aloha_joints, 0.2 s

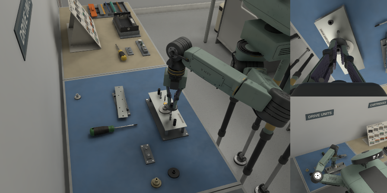R joints -73 103 68 127 66 99 57, 573 38 128, 0 0 -100, 90 -43 0, 9. Torso joints 590. Base. Camera 908 737 814, -22 -72 -66, -96 28 2
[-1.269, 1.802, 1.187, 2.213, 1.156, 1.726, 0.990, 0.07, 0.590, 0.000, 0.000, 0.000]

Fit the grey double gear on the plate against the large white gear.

[-1.270, 1.796, 1.197, 2.219, 1.166, 1.720, 0.988, 0.05, 0.590, 0.000, 0.000, 0.000]
